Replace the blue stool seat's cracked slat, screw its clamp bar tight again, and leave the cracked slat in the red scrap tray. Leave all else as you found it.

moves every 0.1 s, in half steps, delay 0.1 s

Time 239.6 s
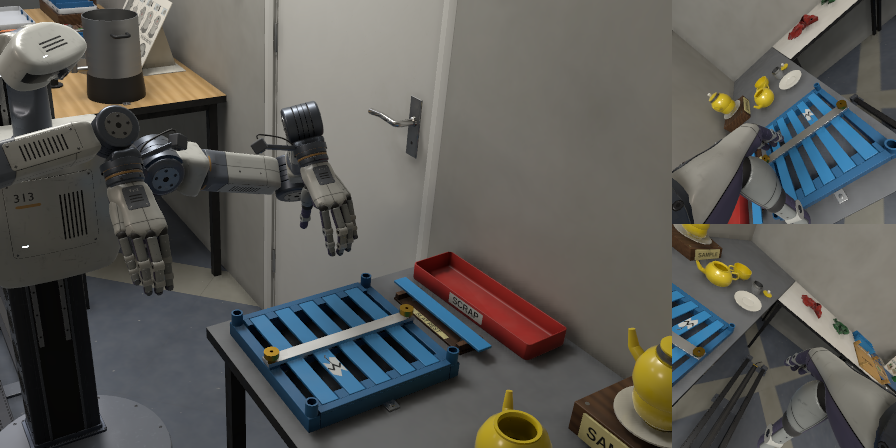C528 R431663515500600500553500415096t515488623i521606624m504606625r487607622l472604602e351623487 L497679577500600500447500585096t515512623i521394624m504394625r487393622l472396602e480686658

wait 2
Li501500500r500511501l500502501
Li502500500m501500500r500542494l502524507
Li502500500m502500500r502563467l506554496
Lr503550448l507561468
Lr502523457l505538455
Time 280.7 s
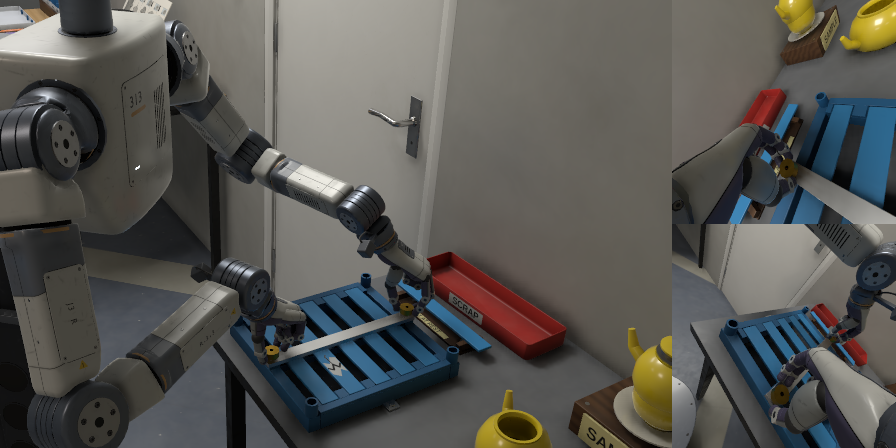C528 R479711527499600500570500571034t515522625i523572625m506571625r490540566l479539560e415676443 L541711567500600500401500488019t514471624i524436625m507438625r490457556l478458551e454665616

R500500500497634500500 L503500495500364500500
R502500499497632500500t500506500i500494501m500496501e406508664 L503500495502366499500t507476492m499509496
R500502500498634501500i500491501e458498646 L505500496503366500500
R500502503498624501500t500506500i500495500m500495500e520498601 L505500496503376500500t504483495i499509498m500506498
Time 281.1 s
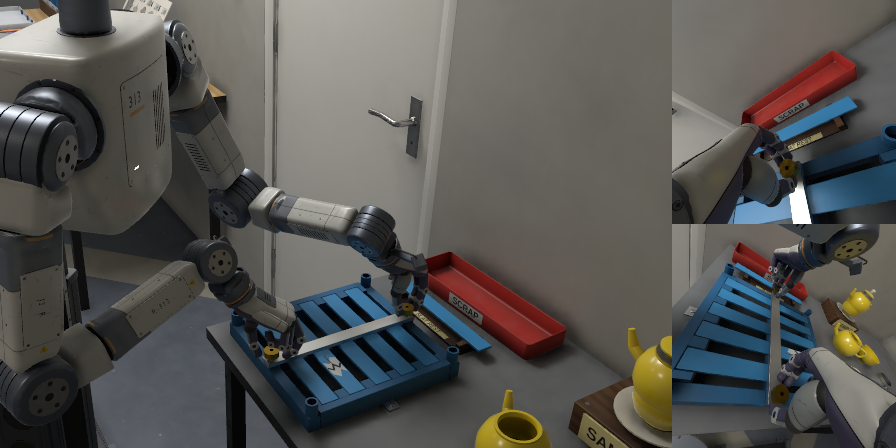C528 R479711526499600501600501492029t515525625i523569626m506569625r490540566l479539560e397679472 L541711566500600500445500416019t515471624i523436625m506438624r490457556l478458551e459672588

R501500502497586500500t500502500i500495500m500494500e547500555 L505500496503412500500t501495499i500503500m501502500
R503500500497546500500t501508498i500495498m500496498r500500499l500500499e541500523 L505500496503454500500t500501500i500499500m501499500
R501500502t502518494i499491497m500493497r500500497l500500498 L504500499500484500500t501503500i500497500m500497500
Rt504529489i498488495m499491495l501500497 Lt501505500i500495500m500495500
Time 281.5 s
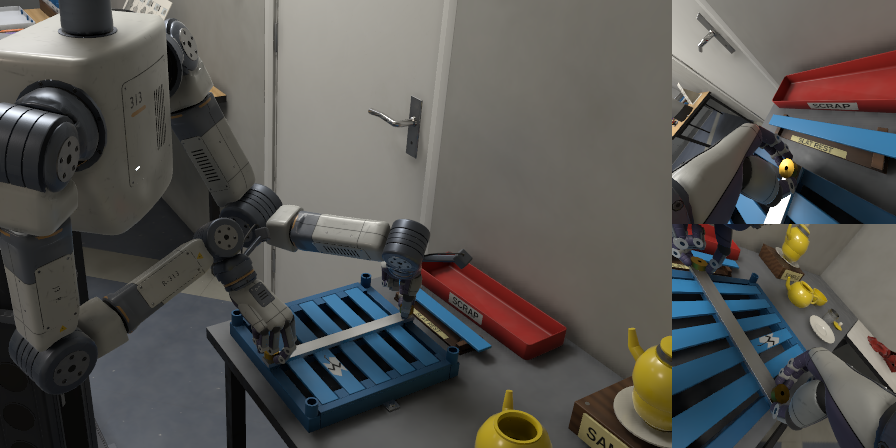C528 R479711526500600501583500445021t514527625i524563625m506564625r490540566l479539559e404679479 L541711566499600501492501400023t514473624i524435626m507436625r490457556l478458551e465670577

Rt504527490r500500497 Lt501506500i500493500m500493500r500500503l500501501
Ri498487496m499489496r500500497l501501497 Lt501504500i500496500m500494500r500501504l501502505
Rt505526491r500500497 Lt500501500m500497500r500502507l501503505
R503498500500470500500r500500497l500500498e530506451 L500500500502530499500r500501504l501502506
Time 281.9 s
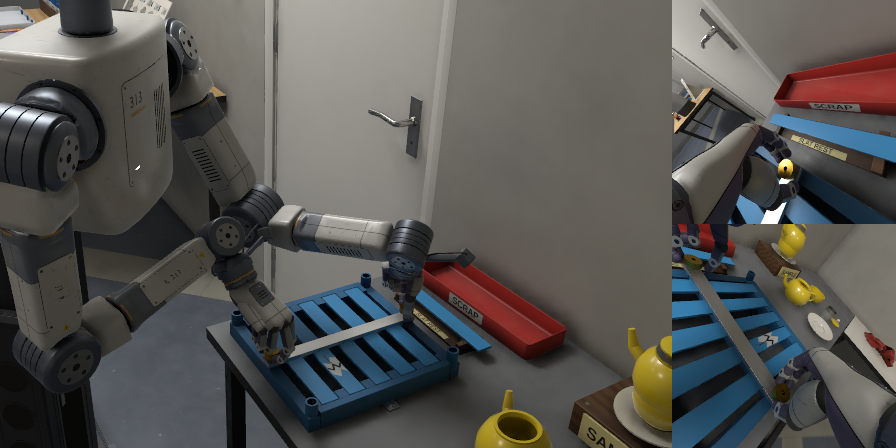C528 R478711527500600500583501444019t513529624i524563625m505564624r490540562l479539556e404679479 L541711566499600500493500400035t515478624i524428626m506429625r490458559l478460554e465670577

R503498500500424500500r500500497l500500498e549506390 L500500500502576499500r500500503l500500503
R503498500500386500500 L500502500500614500500r500500502l500500503e449512616
R501498502500370500500t504525491i498488496m500491496r500501498l500501498 L500500500500628500500r500500502
R501500502500366500500t503524492m501492497 L500502500500632500500
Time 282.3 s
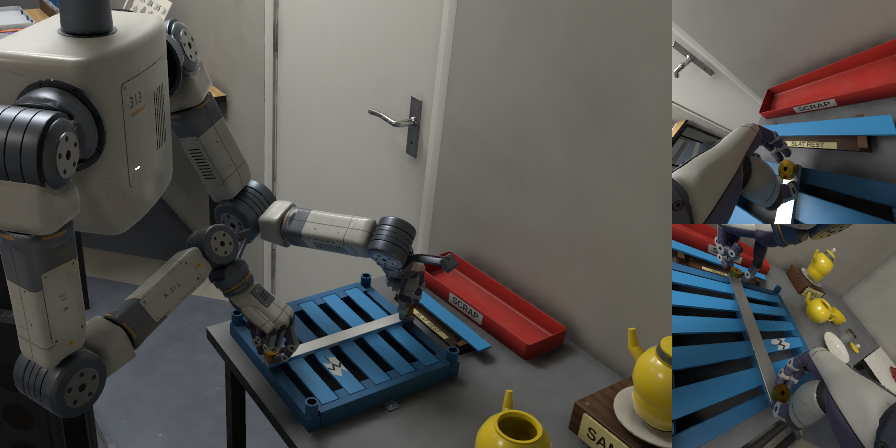C528 R478711527499600500600501491019t515529624i524563625m505563625r491540559l479540553e413678456 L541711566500600501446501416034t515478624i524428626m506428625r490459564l478461558e458672594

R501498502500364500500t502523492i498489496m501493497r499501498 L500502500499632498500r500501501e465464648
R501498502501366502500r499501499l500501499 L500500500497632500500r500501501
R501498502501366502500t502522493i499490497m500493497 L498500501497632500500
R501498502503372500500 L501498502497628500500
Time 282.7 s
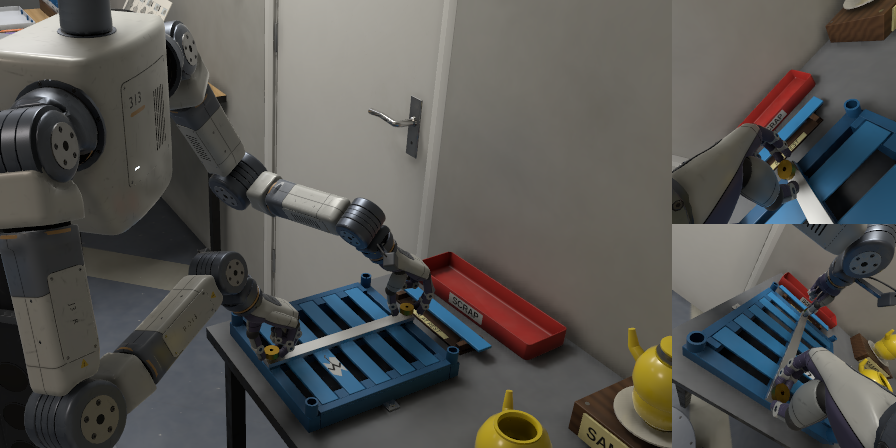C528 R478711527500600498571501570019t515528624i523563625m506563625r490541557l479541552e432668432 L541711566500600502401500487034t515478624i524428626m506428625r490459565l478461559e455663621

R501498502503382500500t502523492i498489497r500501499l500501499 L501498502497616500500r500500501
R501498502503390503500 L503498503497608500500
R501500502503400503500t501522493r500502499 L503498503497598500500
R501500502501408502500e577454526 L504496505497592500500e555434527
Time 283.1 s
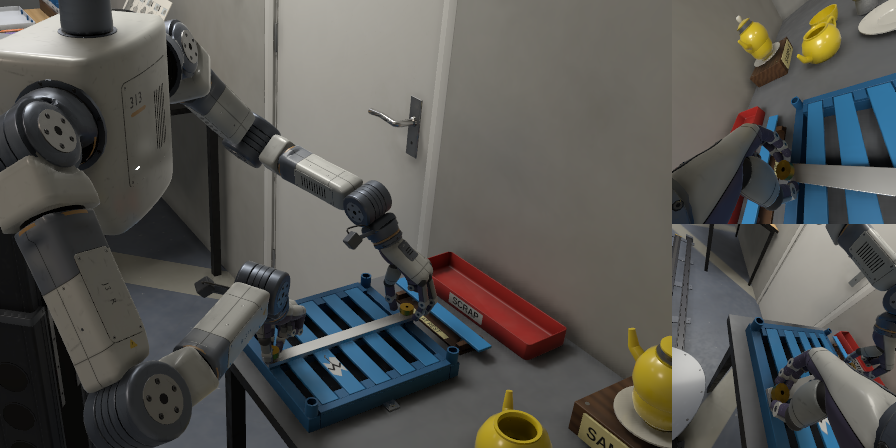C528 R478711526501600499504501600019t516529624i523563626m506563625r490542556l478542551e454653427 L541711565500600502419499559034t515478624i524428626m506428625r490460566l478461559e462648634

R501498502501410502500t501523492 L504496505497588500500
R501498502501408502500 L505496503497590500500
R501500502501404502500 L504498502497592500500
R501500502500398500500 L503498497497600500500
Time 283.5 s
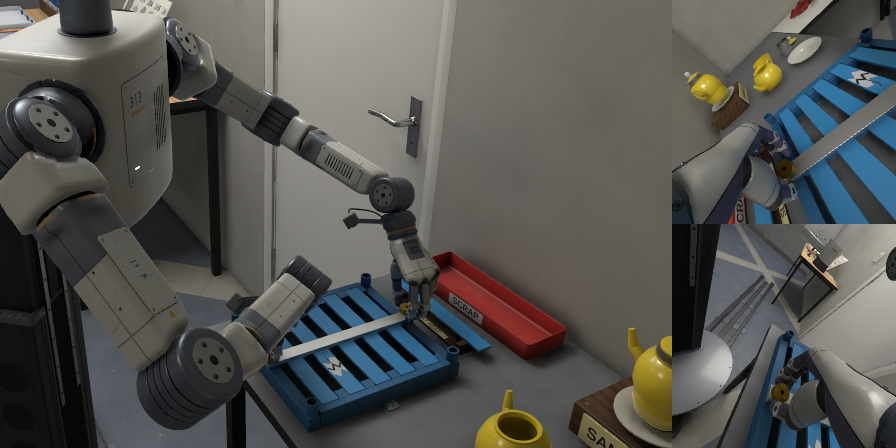C528 R479711526501600499447501585019t516529624i523564626m506563625r490543556l478542551e466648435 L541711566500600501466499594034t515478624i524428626m506428625r490460566l478461559e472642633

R501500502500386500500i498487495 L502500499497612500500
R501500502500374500500 L502500499500626500500
R501500502501368502500 L502500499500632500500
R501498502500368500500t500525491i498486495m499491496 L502498499500632500500t500495500i500506500m500505500
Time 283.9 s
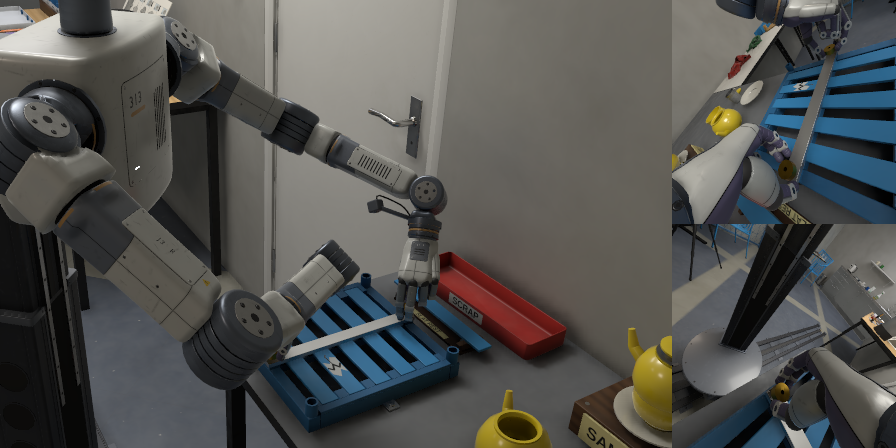C528 R479711527501600500404501527019t516529624i523564625m506563625r490543556l478542551e476644453 L541711566501600499538500592034t515478624i524428626m506428625r490460566l478461559e486642617

R501498502498366501500t500525491i498485495m499490496e517490604 L502498499500632500500
R501498502497366500500e502502592 L501500502502632499500t500495500i500506500m500505500
R500498503498366501500e491510576 L501500502502634499500t500501500i500505500m500505500
R500498503500382500500t501515495i499491497m500493497e491506552 L501498502503618500500t500498500i500501500m500501500
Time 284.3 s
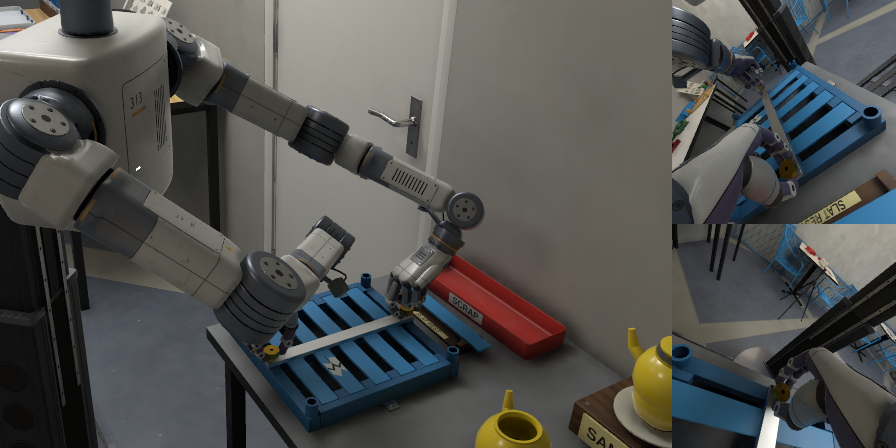C528 R479711526501600501417501444019t514530624i524564625m505564625r490543556l478542551e478643470 L541711566500600498595500531025t515474625i524435626m506434625r490460566l478461559e498637598

R498498501500420500500t500503500i500498500m500499500 L500498500503578500500t501489497i499505498m500503498r500500498l501500499
R498498501500478500500t500498500i500502500m500502500 L501500502504520499500t502479494i498510497m499507497r500500497l501500497
R501500502498548501500t500497500i499504500m500504500 L501502502503450500500t502478493i498512496m499508496
R501500502500600500500t500494500i499506500m500506500r500499501l500499501 L501500502502400499500t502478493m500508497r500500497l501500497e479512552
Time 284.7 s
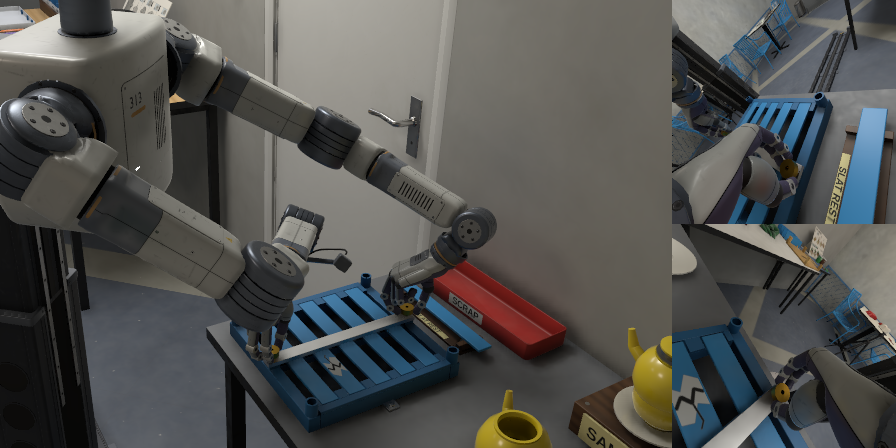C528 R479710527500600501445501416023t514528624i524566626m505566625r490543556l478542551e477644473 L541711566500600499600500492020t515471624i524435625m506437624r490460564l479461557e499636594

R500502500500626500500i500506500m501506500r500499502e484524440 L498500501500374500500t503478492i498513495r500500497
R499500498500632500500m501503500r500498506l501498505 L498500501500368500500t504477492i498514495l501499498
R499500498500632500500i500501500r500499504l500499503e473528413 L498500501498366501500i498513496r500500497l500500498
R497500500501632502500r500499507l501499506 L498498501498366501500l500500498
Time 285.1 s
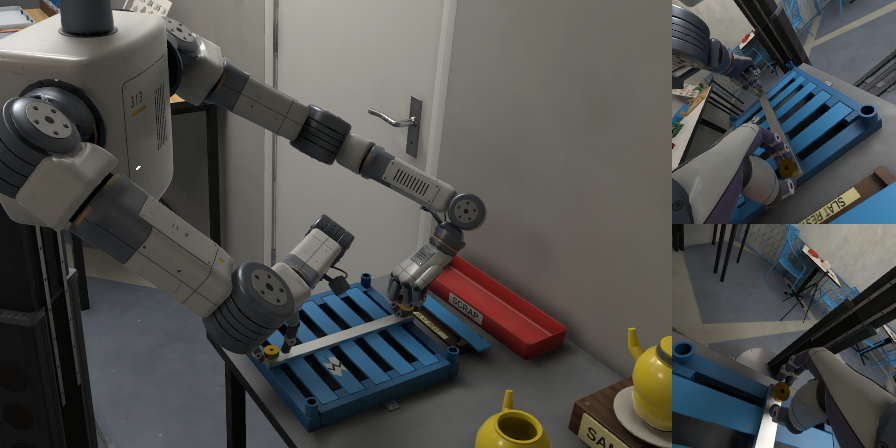C528 R479710527501600500402501481034t514523624i524572626m506572625r490541560l478540554e473650460 L542711566500600500576500566019t513471624i524436625m506438624r490460561l479460554e490640611

R499500498501632502500 L497498500500366500500e407518610
R499500498501626502500l501499504 L497500500500372500500t506477492r500499497l500499498
R499500498500614500500r500500502 L497500500499382498500
R498500501502604499500 L496500498497394500500
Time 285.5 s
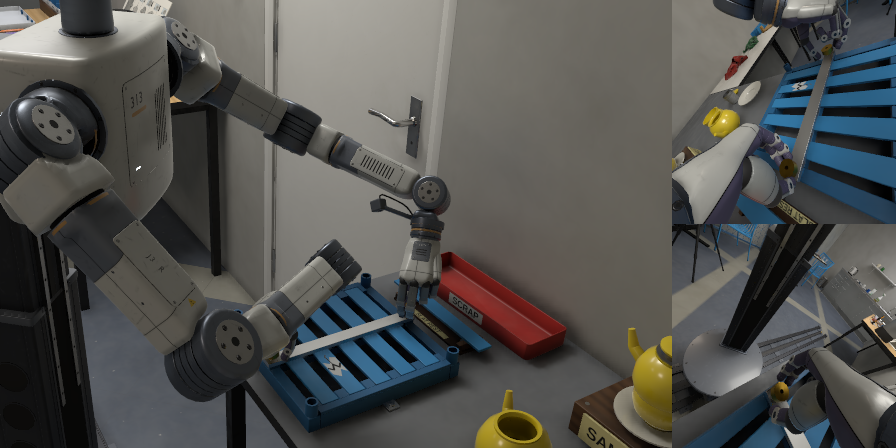C528 R479711527500600500421500561034t514522624i523572626m506572625r490541565l479539559e461657443 L542711566500600501501499600019t513471624i524436625m506438624r490459558l479460552e475643629

R498500501502598499500 L496500495497402500500e440506543
R500500500502594499500 L496500495499406498500m499508497r499499499l500499500e440524522
R499498498500592500500 L496500495499408498500
R499498498500592500500 L496500495500406500500e447550487
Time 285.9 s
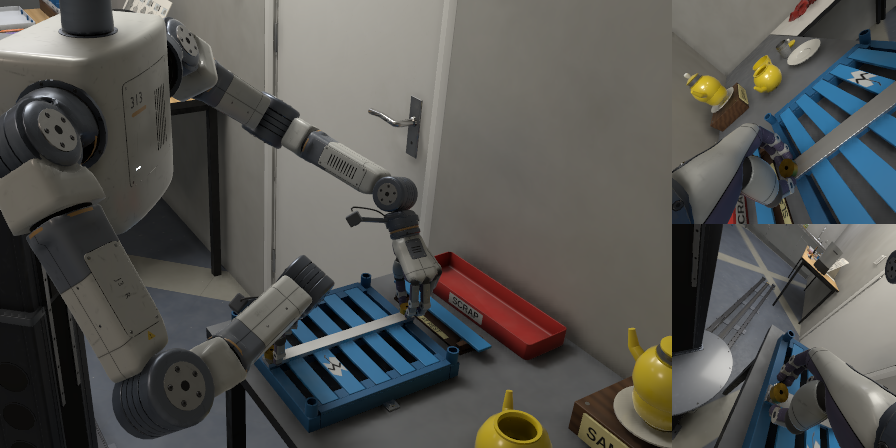C528 R479711527500600499473501596034t514522624i523572626m506572625r490541566l479539559e447662433 L542711567500600501441500581019t514471624i524436625m506438624r490458557l478459551e464646635

R497500500500596500500 L498500494500402500500
R498500501500602500500 L498500494500394500500
R498500501500614500500e372558541 L500500494500384497500
R500500500500626500500 L500500494502374499500
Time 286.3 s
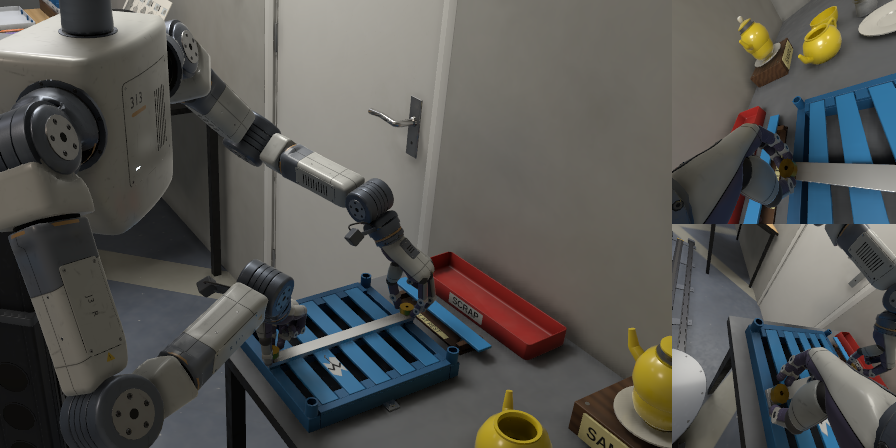C528 R479710527499600499536501593034t514522624i523572626m506572625r490541566l479539559e429670434 L541711567499600500404499529019t513471624i523436625m505438624r490458556l478459551e456659627

R500500500499630498500 L502500496502368499500
R502502499499632498500 L502500496502366499500
R500502500499634498500 L502500496502366499500e528544350
R500502500497634500500t501505500i500494500m500495500e404508665 L503500497502366499500t507476491m500507497r500499499
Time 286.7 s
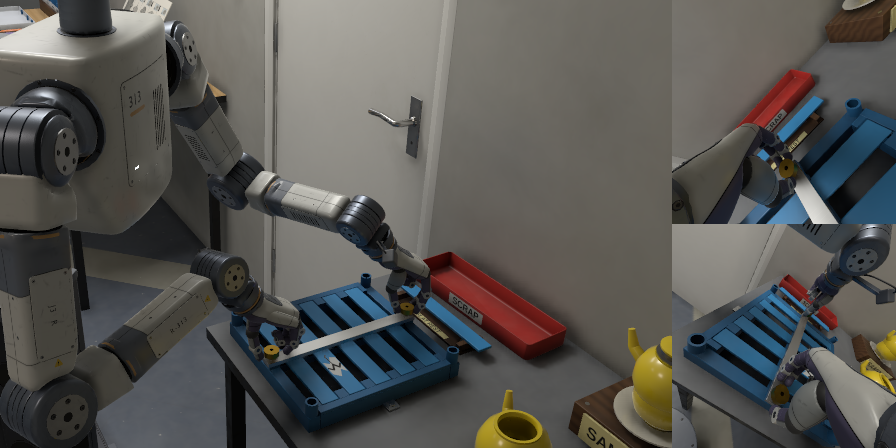C528 R479710527500600501594500535034t514522624i523572626m506572625r490541566l479539559e403679458 L541711566500600500415500447019t513471624i523436625m505438624r490458556l478459551e455671601

R500500503497632503500e463500645 L505500496501366502500
R500500503498624501500t500505500i500494500m500495500e524498603 L505500496501374502500t505483495i499509497m500505498
R503500503497586500500t500504500i500495500m500495500e545500553 L505500496503414500500t501495499i500503499m500501500r500501500
R503500500497546500500t500504500m500495500e538500523 L505500496503454500500t499501500i500499500m500499500
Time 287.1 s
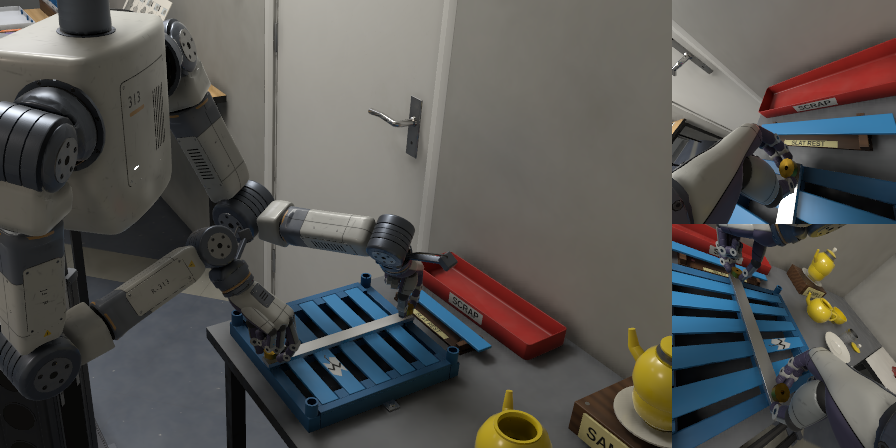C528 R478710527500600501589501455024t515527624i523566626m506567625r490541566l479539559e402679478 L541711566499600499481499402019t514471624i524436625m505438624r490457556l478459551e464671578

Rt501506498i500497499m500498499r500500499 Lt500503500i500497500m500497500
Rt503517495i499493497m500495497r500500497l500500498 Lt501505500i499495500m500495500r500500501
Rt504526491i498488496m499490495 L502500499t502506500i500494500m501493501r500502503l500501504
Rt504526491i498488496r500500497l501500497 Lt502504500i500496500m501493501r500501506l500501503
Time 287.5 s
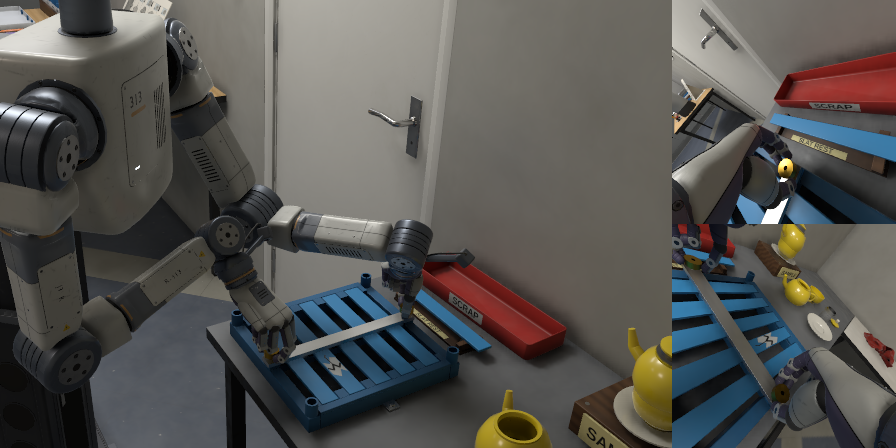C528 R478711527500600500583500444020t514528624i524563625m507564625r490541564l479539558e404679479 L541711566499600500493500400028t513475624i523431625m505433624r490459557l478459551e465670576

Rt504526491i498487496m499489496r500500497 Lm501497501r500501504l501502504
R503498500500472500500r500500497l501501497e528506453 L501500502500528500500l501501504
R503498500500428500500r500500497e547506395 L501500502500574500500r500500502l501501504
R503500500500390500500r500500497l500500498 L500500503500614500500t500500501r500500502l500500503
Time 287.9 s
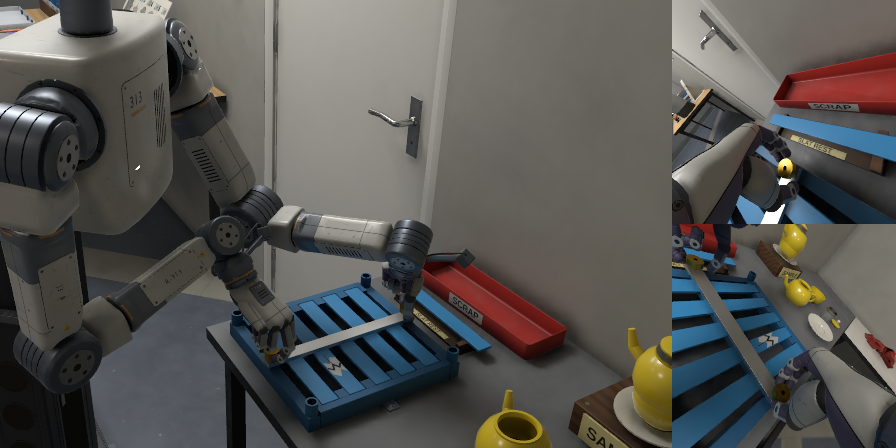C528 R479711527499600500588501453019t514529624i524563625m505563625r490540561l479540555e408679471 L541711566499600500483500402035t515478624i524429625m506428625r490460562l479461557e463671581

R500500500500374500500l500500498 L500500500499632498500r500500502e442504639
R501500502502374499500m500491496r500501497l500500498 L499500498499632498500r500500502l500500501
R501500502502372499500t502525491i498488496l500501498 L500500500499632498500t500499500r500500502e466464649
R501500502501372502500t502524492i498489496m500492497 L500500500499632498500r500500502
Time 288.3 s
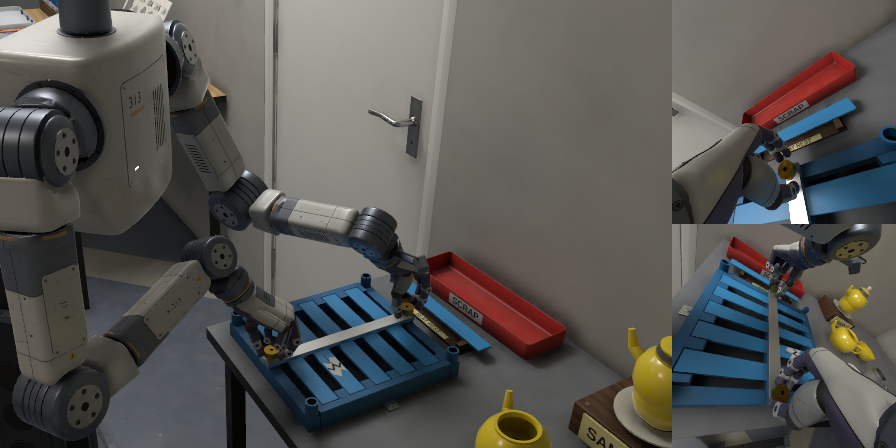C528 R478711527500600499596500530019t515528624i524562625m505563624r490541558l479540552e419675444 L541711566500600501416500446035t515478625i524429625m506429625r490460565l478461559e454670607

R501500502501372502500t502523492r499501499l500501499 L500500500499634498500
R501500502501378502500l500501499 L500500500497628500500
R503500500503386500500r499501499 L501498502497620500500
R503500500501392502500t502525491r500501499 L501498504497612500500
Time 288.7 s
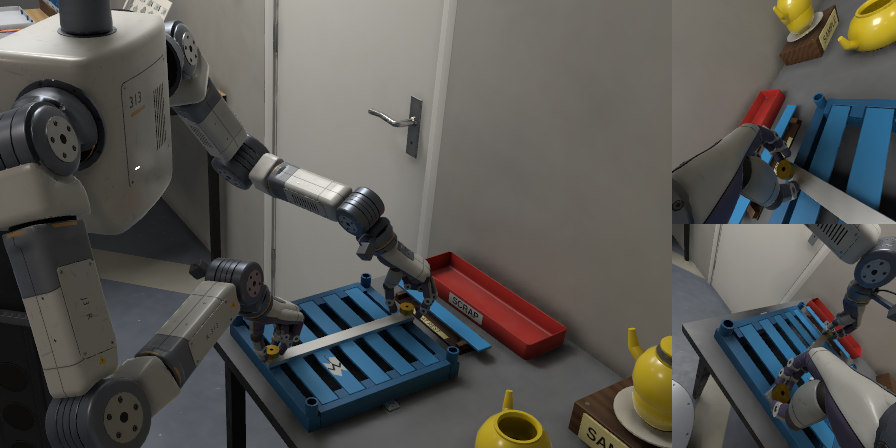C528 R478711527501600498544501590019t515528624i523562625m505563624r490542556l478541551e442662428 L541711565500600502404499528034t515478625i524429625m506429625r490460566l479461559e457655629

R503500500501402502500 L503498503497600500500
R501498502501410502500t501526491i498487496e582450517 L504496505497592500500e555436527
R501500502501414502500m500491496r500501500 L505496503497588500500
R501498502501412502500 L504498505497590500500
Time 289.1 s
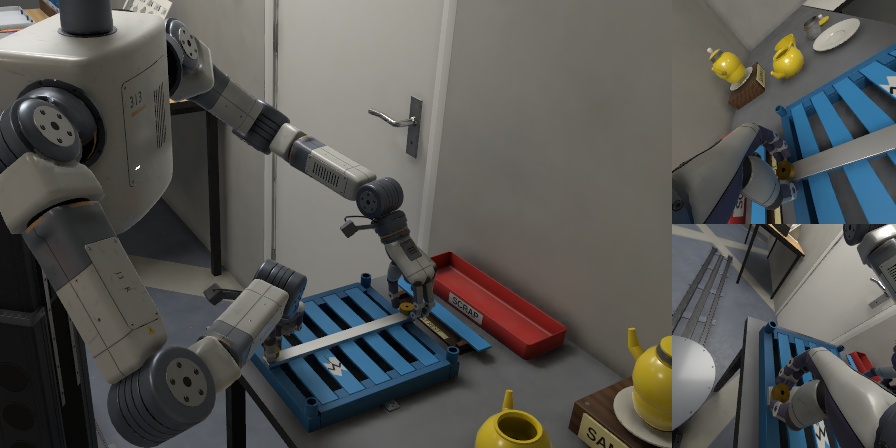C528 R478710526501600499483501599019t515529624i523563625m505563625r490543556l478541551e459651429 L541711566500600501441499581034t515478625i524429625m506429625r490460566l479461559e467643635

R501498502501408502500t501525491 L503498500497594500500
R501496502501398502500t501524491 L502500499497606500500
R501494502501386502500t501523492i498487496m501491496 L502500499499618498500
R501490502501400502500 L502500499500628500500
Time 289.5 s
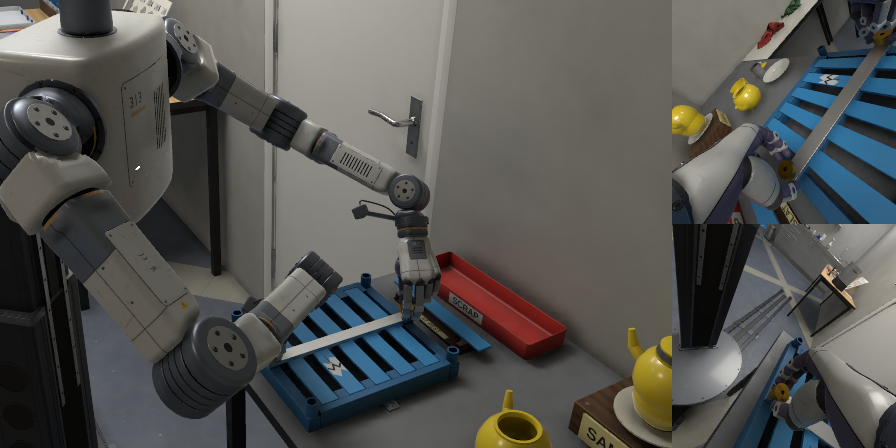C528 R478710526501600500429501571019t515529624i523563626m505563625r490543556l478541551e470646440 L541711566500600500501500600034t515478625i524429625m506429625r490460566l479461559e478643626

R500492503500436503500t501522492 L502498499500634500500
R501494502498472501500t501522493i498487496 L502498499500634500500t500495500i500505500m500505500
Rt502521493i498488496m499491496 L502498499500634500500
L500498500503632500500t500495500i500505500m500505500
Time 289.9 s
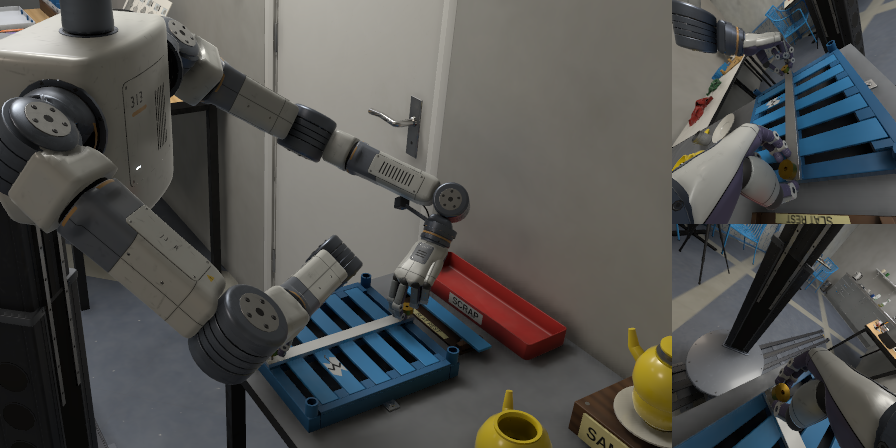C528 R479709527501600500408501539019t514529624i524563626m507564625r490543556l478541551e474644447 L541711566500600498576501564029t515475625i524431625m506431625r490460566l479461559e493639606

R497500500 L500498500503632500500t500499500i500505500m500505500e548468412
L501500502503610500500t500497499i500501500m500501500
Rt503523492i498487495m500490496 L501500502503570500500t501488497i499504499m500504498r500500498l500500499
L500500503503506500500t502479494i499509497m499507497r500500497l501500497
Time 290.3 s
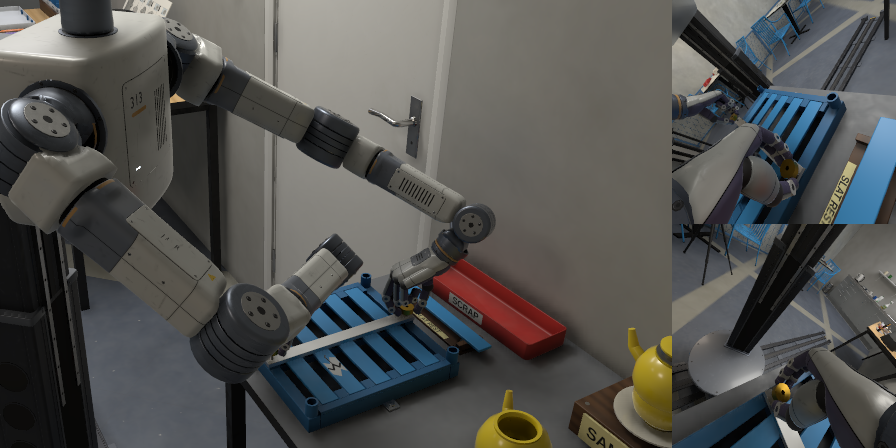C528 R479709527500600500408501539019t514529624i523563626m506564625r490543556l478541551e474644448 L541710566499600499600501493023t515473624i524434626m506436625r490460566l479461559e500635593

Rt503524492m500489496 L501500502502442499500t501481494
Rt503525491 L500500503502396499500t501481494i499509497r500500497l501499497
Ri498486496 L498500501500378500500t502480493i498511496m500507496r500500497e459522582
Ri498486495 L498500501500374500500t503477492i498512496m500509496l500500498
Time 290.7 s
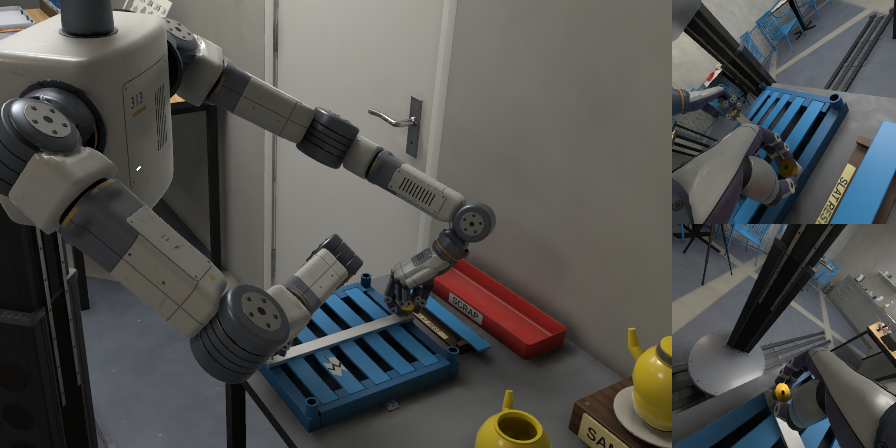C528 R479709527500600500408500539019t514530624i524563625m506564625r490543556l478541551e474644447 L542711566500600500595500530019t514471624i524435625m506437624r490460562l479460556e496638601

Rt504525491m499488495 L497500500500370500500t504476491r500500497l500500498
L497498500500370500500l500500498
Rt504524492i498487496m500489496 L497498500498374501500r500499497l500499498e411518602
L499498498497378500500
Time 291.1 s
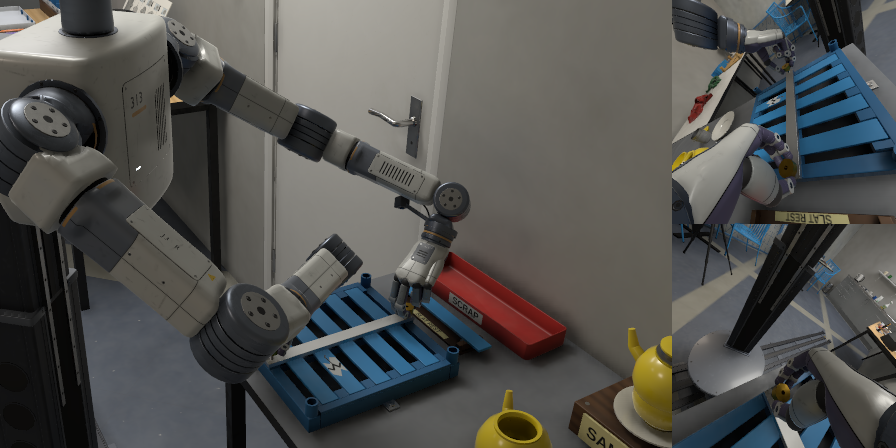C528 R479709527500600500408500539019t514529624i524563625m506564625r490543556l478541551e474644447 L542711566500600501542499591019t513470624i524436625m506437624r490460559l479460553e482643621

L497498497499384498500
Rt504522493i497488496m499490496 L497500497499390498500t506477491r500499499l500499499
Rt504520493m499491496 L497500497500394500500e435510544
Rt504519494i497489496 L498500494499396498500e428538517
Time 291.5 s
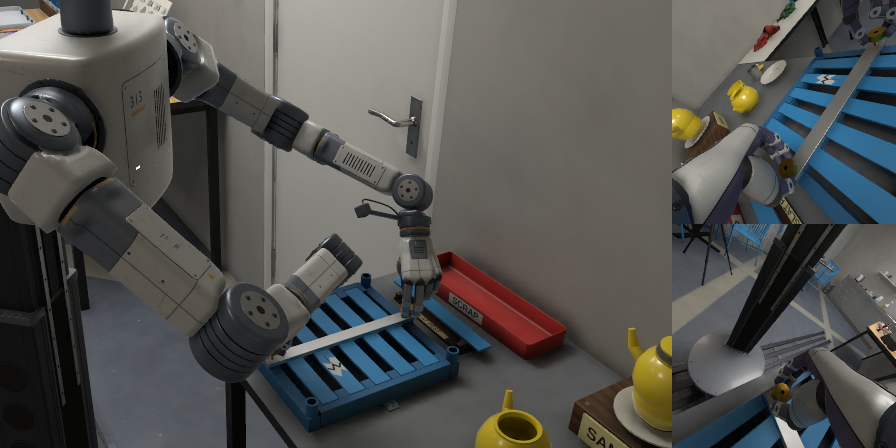C528 R479709527500600500408501539019t514529624i524563626m506564625r490543556l478541551e474644448 L542711566500600501469499595019t514470623i524436625m506437624r490459557l478459552e469643633

Rt503518494 L498498494499398498500t505477492r499499499l500499499e422568485
Rt502521493i498488496 L498496494499396498500
Rt502524491i498486495m500490496 L499496496500392500500e437582444
Rt503525491 L500492494502386499500
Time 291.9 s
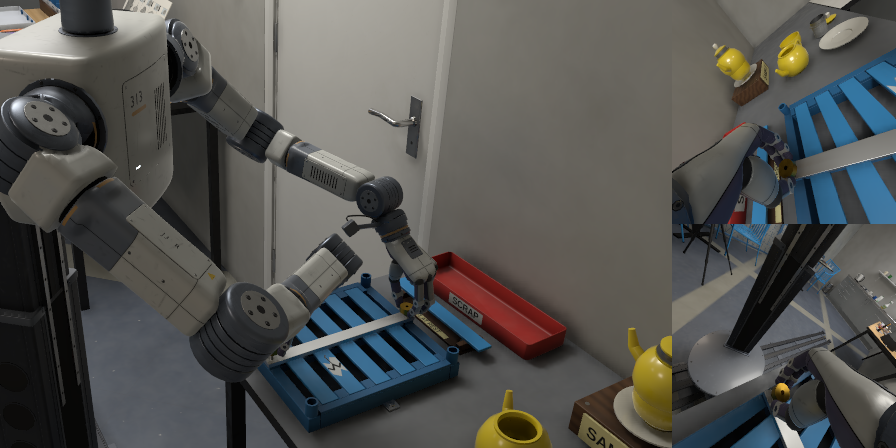C528 R479709527500600500408501539019t515529624i523563625m506564625r490543556l478541551e474644448 L541711566499600500417500555019t514471623i524436625m506437624r490458556l478458551e456656629

Rt503526491m500489496 L500492497502390499500
Ri498486495 L500490497500422497500
L500492497500460497500
Rt503524491 L502496499t505477492i497513496r500499499
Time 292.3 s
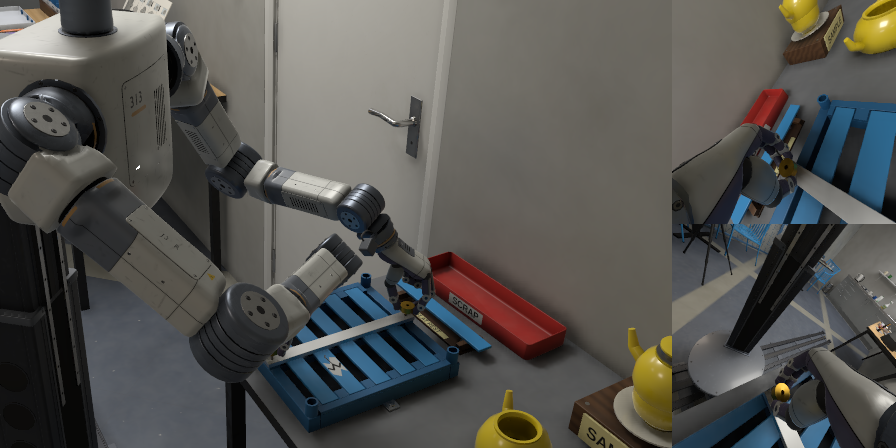C528 R479709527500600500408501539019t515529624i524563625m507564625r490543556l478541551e474644448 L541709566500600500400500499019t515470623i524435625m506437624r490458556l478458551e450667616

Rt503523492i498487496m499490496 L503498500502496499500
Rt502522493
Ri498488496m499491496
Rt502520493 Lt501477492i498514495m500508497
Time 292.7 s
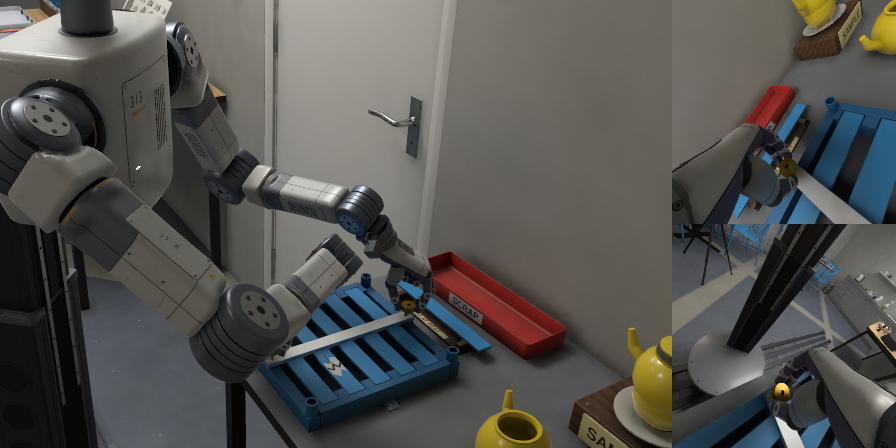C528 R479709527500600500408501539019t515529624i524563626m506564625r490543556l478541551e474644448 L542709566501600500400501495019t517470624i523434625m506438624r490457556l478458551e451667616

R500496500 L499496498
R502494499 L498492501500502500500
R506490492500508500500t503522492i498487495 L494488508500518500500
R511488482500520500500t503525491i498486495m500490496 L488488520500538500500
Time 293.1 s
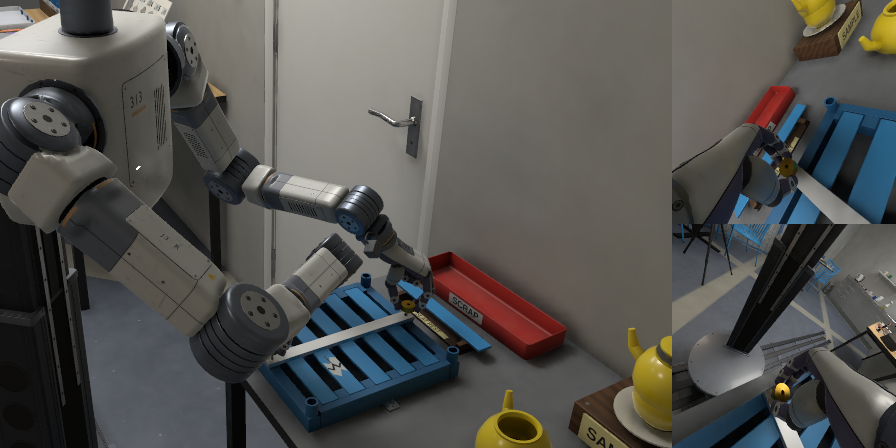C528 R479708527500600500408501539019t515529624i524563625m506564625r490543556l478541551e474644447 L541708566501600500400501497019t517470624i523435625m506438624r490457556l478458551e451666617

R523490468500538500500m500489496 L479492534500564500500
R531496456500554500500i497486495 L469498544500586500500
R534502447500560500500 L465502548500598500500t500477492m500508497
R531506450502558499500 L466504547498596501500
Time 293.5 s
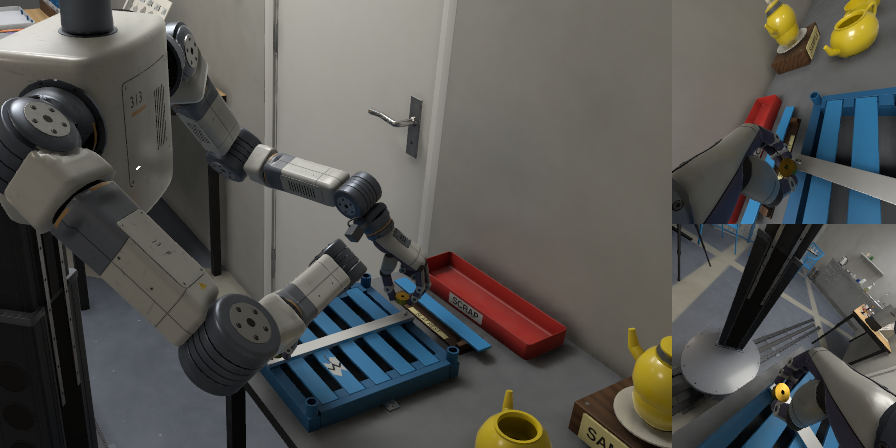C528 R483707520500600499422501562019t515529624i524563625m506564625r490543556l478541551e469644435 L537707572501600501408500540019t517470624i523435625m506437624r490457556l478458551e450652636

R529512457502550499500m500490495e467498439 L472506545497584500500
R521522466500538500500 L480516538497568500500
R516528479500526500500 L485526526499548498500
R508534491 L493534514500526500500
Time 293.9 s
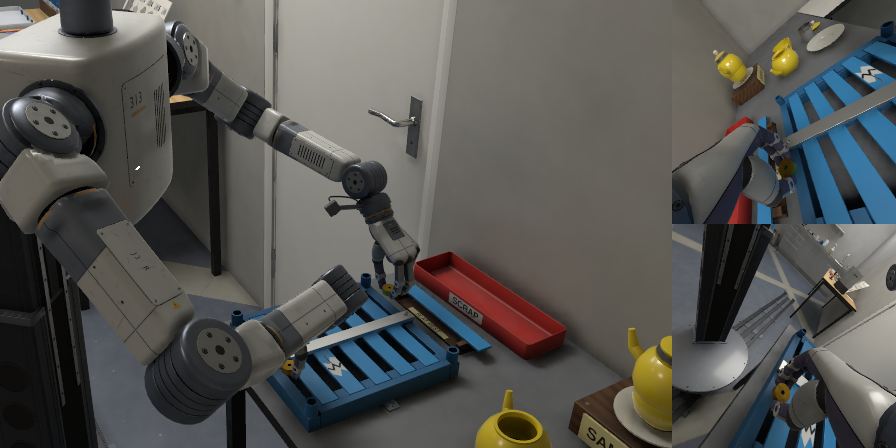C528 R488710512500600500444501583019t515529624i524563625m506564625r490543556l478541551e464644426 L532709580501600500440500580019t515470624i523435625m506437624r490457556l478458551e454641644

R503530497 L497532505500510500500
R500520500 L500524500
R498510501t502516495i499491497m500494497 L499514498t501486496i499508498m500505498
Rt500503500i500498500m500499500 Lt500498500i500501500m500501500
